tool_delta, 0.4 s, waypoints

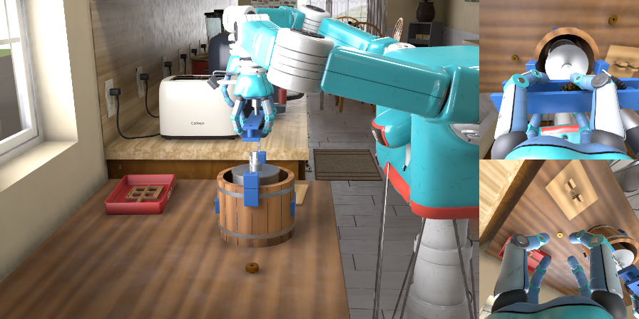R 2 268 1482, 1 100 0, -11 0 -99, 44, tips 0 -28 123, 29 0 123, 0 29 123, -29 0 123. L 25 283 1215, 0 100 2, -61 -1 79, 47, tips 0 30 122, 30 0 121, 0 -29 122, -29 0 122. Base. Camera 534, -1 28 96, 100 3 0

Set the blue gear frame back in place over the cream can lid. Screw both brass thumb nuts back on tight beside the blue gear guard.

R500501499501500500501t500500500i500500500m500500500r500500500 L499502515499499500486t501470485i457499470m506543470r539499473 B500500500
